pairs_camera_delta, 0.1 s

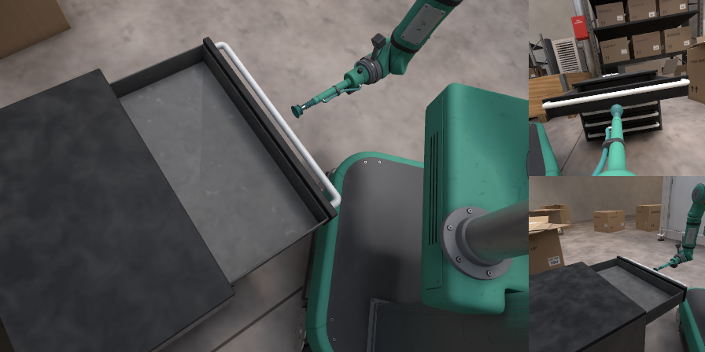R 72 -150 837, -84 50 -22, -55 -80 25, 40. Camera 1067, 11 -36 -92

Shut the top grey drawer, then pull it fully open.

position x=+25 y=-17 z=-1 rotation rx=+2.3 ry=+3.1 rz=-1.5
